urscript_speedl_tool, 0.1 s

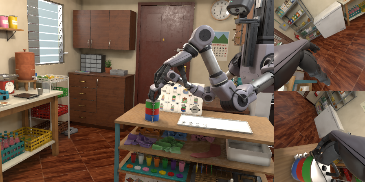R 147 389 1841, -10 97 23, -91 0 -41, 17, tips 14 31 124, 22 64 125, 5 63 124, -11 40 62, -27 37 56. L 145 143 972, 0 100 0, 100 0 1, 96, tips 15 12 123, 26 -105 124, 5 -106 125, -16 -106 122, -40 -102 103. Base. Camera 1357, 1 18 98, 100 -4 0

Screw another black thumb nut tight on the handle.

speedl(in_tool([0.000, 0.003, -0.006, 0.54, -0.02, 2.10]), a=5) # right
rq_move(248) # right
set_thumb([-0.001, -0.018, 0.012]) # right
set_index([0.000, 0.000, 0.000]) # right
set_middle([0.000, 0.015, 0.006]) # right
set_ring([0.000, 0.005, -0.018]) # right
set_little([0.000, 0.000, -0.012]) # right
speedl(in_tool([0.000, 0.000, 0.000, 0.00, 0.00, 0.00]), a=5) # left
rq_move(0) # left
set_thumb([0.000, 0.000, 0.000]) # left
set_index([0.000, 0.000, 0.000]) # left
set_middle([0.000, 0.000, 0.000]) # left
set_ring([0.000, 0.000, 0.000]) # left
set_little([0.000, 0.000, 0.000]) # left
set_base([0.000, 0.000, 0.00])
